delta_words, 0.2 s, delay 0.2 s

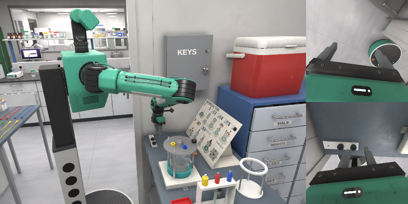R 26 625 1119, 1 100 -1, 41 -1 -91, 40. L -284 606 1828, 0 100 0, 44 0 -90, 110. Base. Camera 736, -1 35 94, 100 2 0

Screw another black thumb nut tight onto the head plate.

R left 36 down 34 away 51 ccw 16 L right 0 tipaway 0
